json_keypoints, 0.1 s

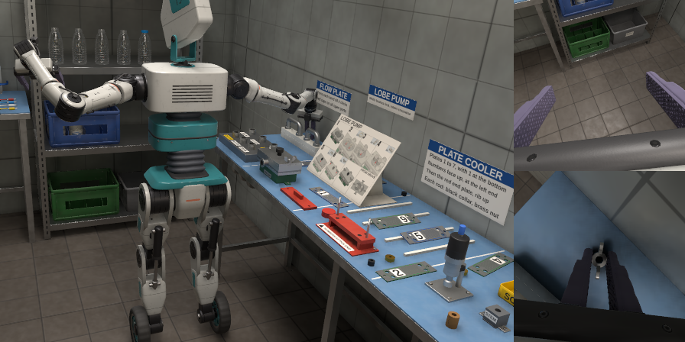R 321 -822 18, 16 -22 -96, -81 -59 0, 20. L 250 523 334, 70 -27 -66, -27 -96 10, 128. Base. Camera -1973 658 833, 83 -42 -36, -42 -90 9
{"right": {"points": [302.0, -795.9, 133.9, 337.3, -810.5, 18.4, 305.2, -834.1, 18.5]}, "left": {"points": [165.9, 555.1, 413.3, 229.7, 452.1, 341.4, 269.7, 593.7, 326.0]}, "base": [0.0, 0.0, 0.000]}

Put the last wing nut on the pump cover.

{"right": {"points": [301.7, -795.5, 135.9, 329.5, -815.6, 20.4, 312.3, -828.3, 20.5]}, "base": [-0.2, 0.0, 0.000]}
